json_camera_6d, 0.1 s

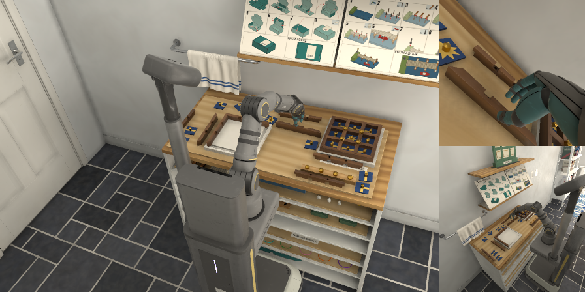R 369 -112 1926, 10 73 68, 47 -64 61, 27, tips 13 19 105, 18 59 106, 3 59 105. Base. Camera 1341, -11 -72 -68
{"arm": {"position": [0.369, -0.112, 1.926], "rotation": [-0.878, -0.254, 0.405, 0.467, -0.639, 0.612], "gripper": 0.027, "thumb": [0.013, 0.019, 0.105], "index": [0.018, 0.059, 0.106], "middle": [0.003, 0.059, 0.105]}, "base": [0.000, 0.000, 0.000]}

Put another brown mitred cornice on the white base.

{"arm": {"position": [0.374, -0.111, 1.927], "rotation": [-0.878, -0.254, 0.406, 0.467, -0.640, 0.610], "gripper": 0.027, "thumb": [0.013, 0.019, 0.105], "index": [0.018, 0.059, 0.106], "middle": [0.003, 0.059, 0.105]}, "base": [0.000, 0.000, 0.000]}
